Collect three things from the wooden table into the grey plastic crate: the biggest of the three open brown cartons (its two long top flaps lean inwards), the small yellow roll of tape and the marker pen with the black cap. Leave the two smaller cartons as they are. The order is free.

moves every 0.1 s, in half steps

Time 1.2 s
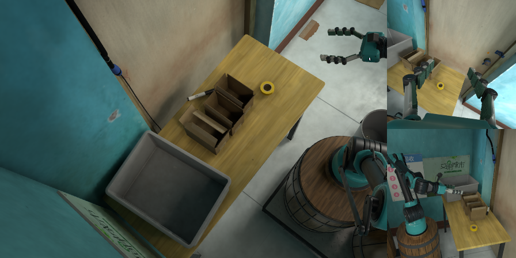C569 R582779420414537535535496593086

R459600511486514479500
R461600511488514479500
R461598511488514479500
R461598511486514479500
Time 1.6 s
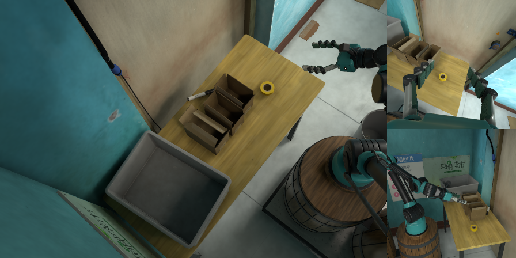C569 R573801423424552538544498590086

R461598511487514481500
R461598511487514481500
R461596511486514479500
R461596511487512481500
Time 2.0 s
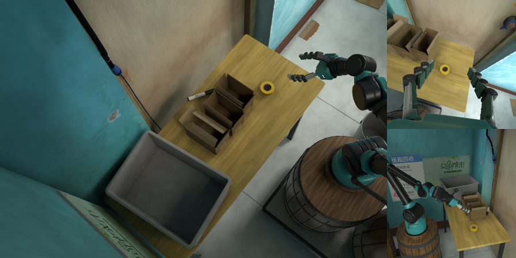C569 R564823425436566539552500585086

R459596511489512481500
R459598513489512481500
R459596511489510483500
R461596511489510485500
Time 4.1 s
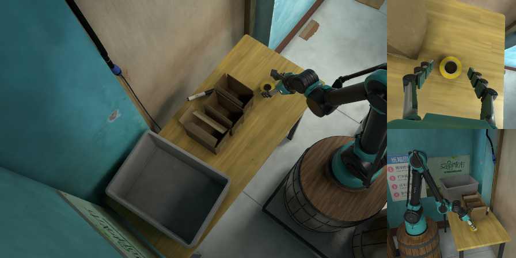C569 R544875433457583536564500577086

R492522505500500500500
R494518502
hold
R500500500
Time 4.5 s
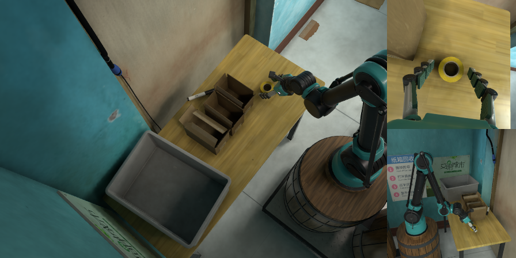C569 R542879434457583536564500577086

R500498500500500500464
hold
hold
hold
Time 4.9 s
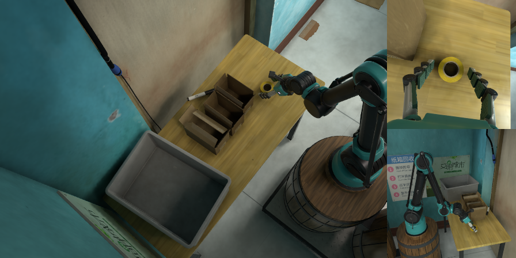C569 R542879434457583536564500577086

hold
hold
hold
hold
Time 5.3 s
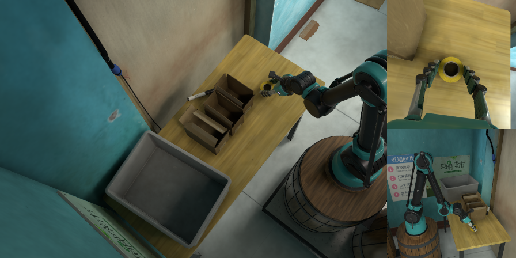C569 R542879434457583536564500577060

hold
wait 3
R500496498
R500494498
hold
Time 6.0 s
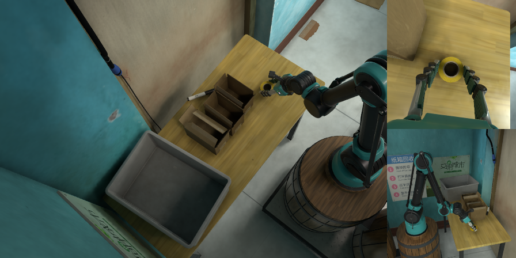C569 R542879434457583536564500577060

hold
R502494498
R502474498
R500448498
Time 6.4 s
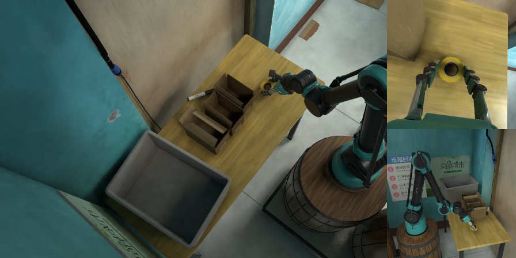C569 R542875434457583536564500577060

R500420498
R498400496
R491392491502498502500
R481392483502494502500
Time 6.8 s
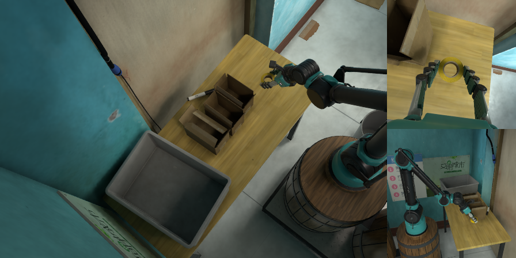C569 R541854433458584535563500578060

R468398472502490502500
R453408461502486504500
R438424450500482504500
R428440441500478502500
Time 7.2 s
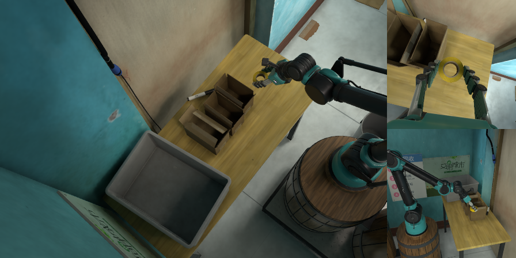C569 R530836424454583530554499584060

R419456435500474502500
R415472432500474502500
R411482430498474502500
R411488428498474502500
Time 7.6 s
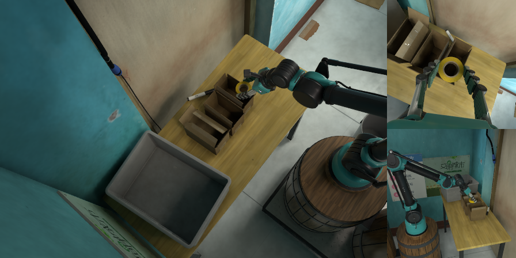C569 R512831409449583522538499593060

R411490428498474502500
R413492428498476502500
R413492428498476502500
R411490428498476502500
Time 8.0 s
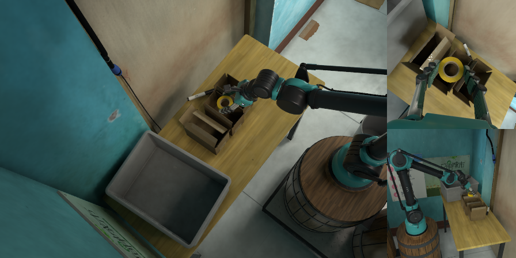C569 R493829394446583513521499598060

R411490430498478502500
R413492428498480502500
R413492428498480502500
R411490428498480502500
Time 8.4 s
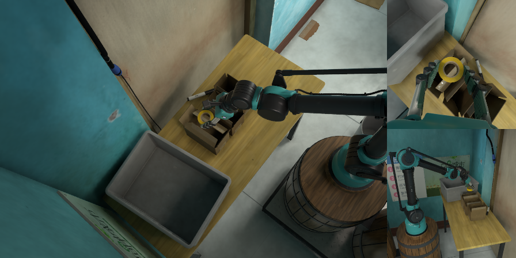C569 R474828379445583504507499600060

R411490428498482502500
R413492428500482502500
R413492428500482502500
R413492428498484500500
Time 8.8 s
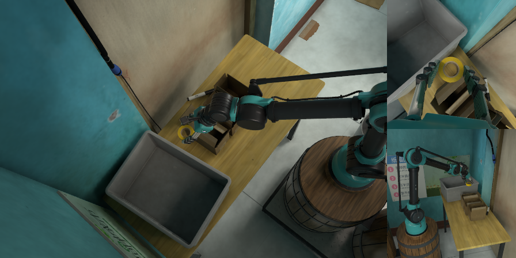C569 R456826364445583498494499600060

R413496430498486500500
R413502430498486502500
R415516430498486502500
R419530433498488502500
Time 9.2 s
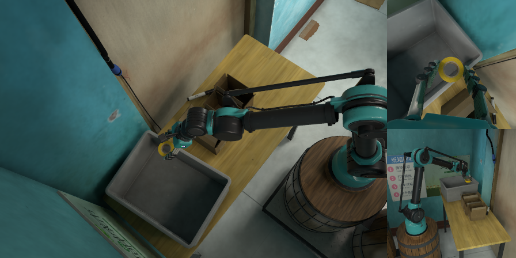C569 R437828349445583492484500599060

R426548439500490502500
R434564446500490502500
R447580456498492500500
R457592465498494500500
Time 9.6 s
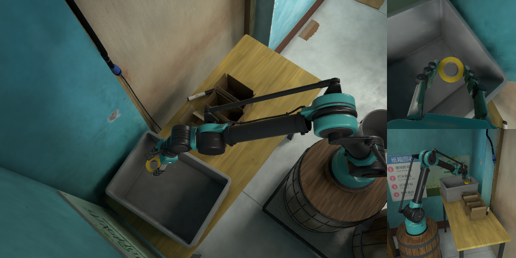C569 R423844338446583488478500598060

R470598474
R479600481500496500500
R483596485
R487586489
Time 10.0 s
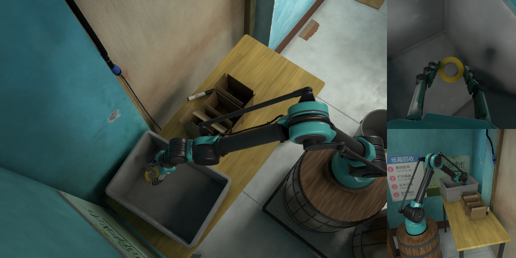C569 R418866334445583487476500597060

R491566493
R494546494500498500500
R496530494
R500522496500500500519
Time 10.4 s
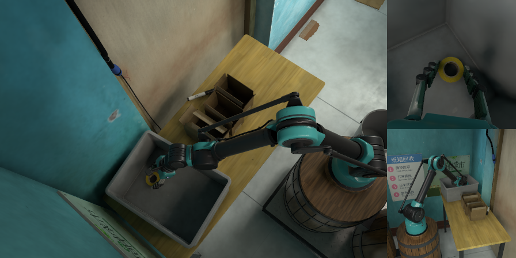C569 R416876332445583486475500597060

R502510498
R502500500
hold
hold
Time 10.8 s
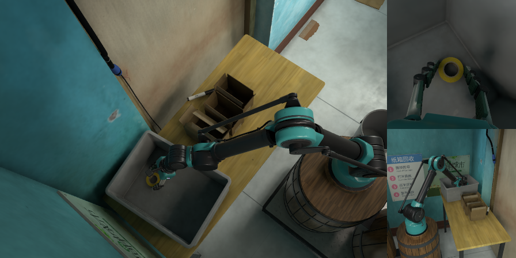C569 R416878332446583486476500597070

hold
hold
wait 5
R502494502
hold
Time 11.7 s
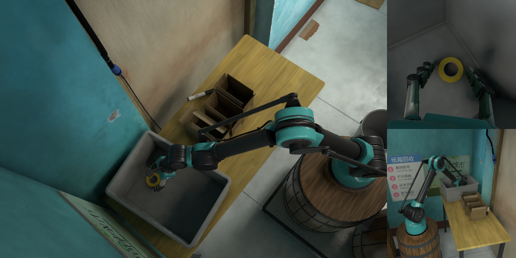C569 R416877332446583486476500597079

hold
hold
R508472501
R514446503500498500467
R521418509500498498500
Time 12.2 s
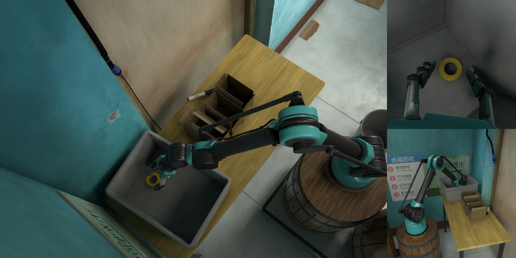C569 R418872333446583486475500597079

R523402512498500498500
R527394518498500498500
R528394526
R531396536498500498500
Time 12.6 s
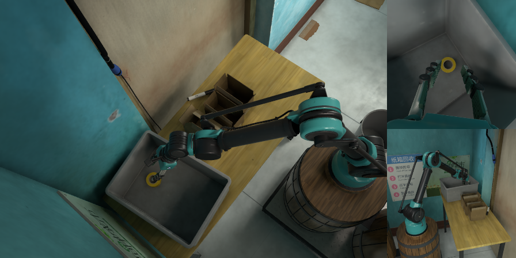C569 R423851337448584485475501597046

R535402546496500498500
R538410557496500498500
R541420567
R542434579498498498500
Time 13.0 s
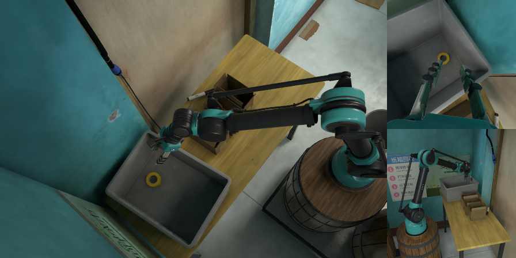C569 R431832348449585483475504597046

R542448589
R543464597498500498500
R543478601498500496500
R539492604498500496500
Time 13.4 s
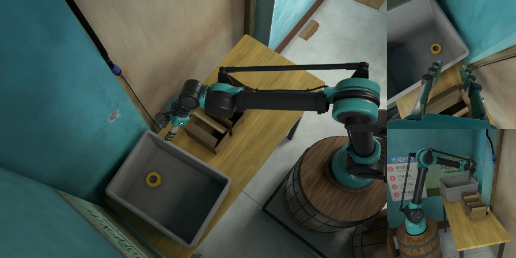C569 R440824369451585481474506596046

R539502602498500496500
R537512602498500496500
R535518604498500496500
R535524602
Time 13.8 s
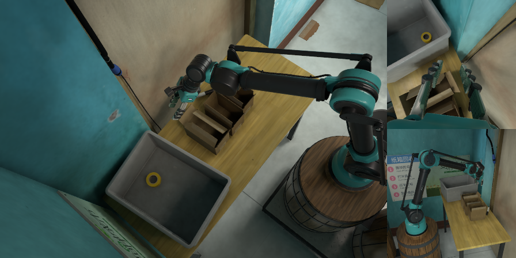C569 R447826391454586479474509596046

R537530600500498496500
R535538596498498496500
R533546594498500496500
R532556586500500496500
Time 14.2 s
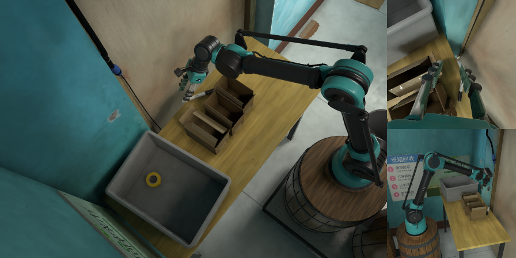C569 R455835412455586477473512596046

R530564578500500496500
R523578567500500496500
R520588555
R513590537500500498500
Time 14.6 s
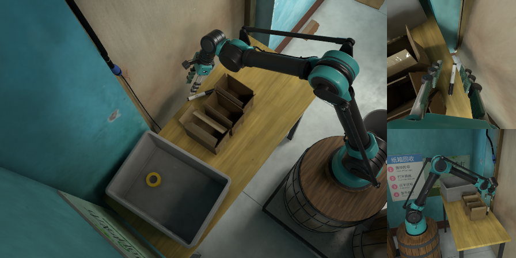C569 R460852427457587476473513595046

R510582521
R505564508500500498500
R502542502
R502520500
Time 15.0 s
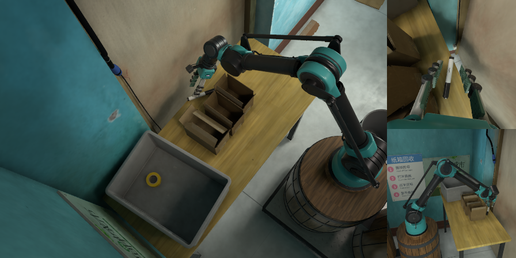C569 R461867430458587475473514595046

hold
hold
hold
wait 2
R500496496
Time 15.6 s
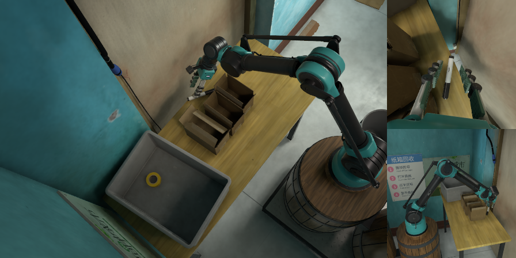C569 R461868430458587475473514595046

hold
hold
hold
R496514494500496500500
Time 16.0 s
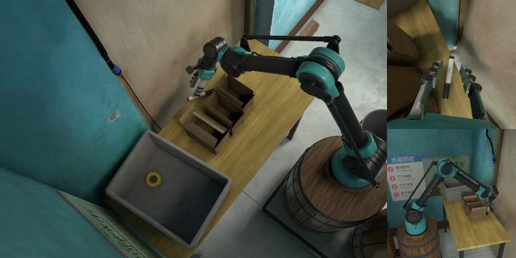C569 R461868430458587475473514595046

R493532490500494500500
R491536491500494500500
R493530492
R493524492
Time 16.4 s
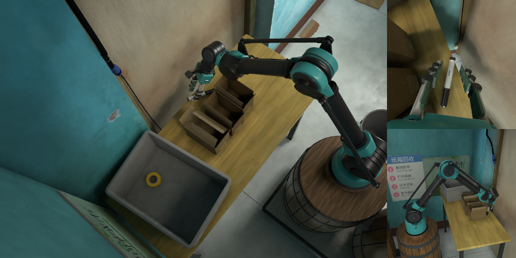C569 R459875429459587474469514594046

R496520494
R498510496
hold
hold
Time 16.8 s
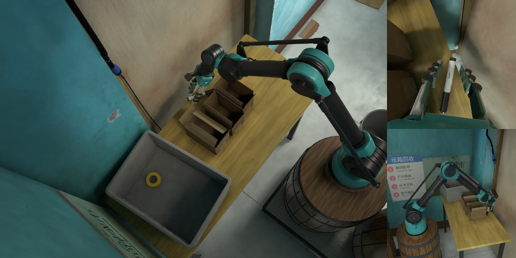C569 R458878428459587474469514594046

R502496500500500500462
hold
hold
hold
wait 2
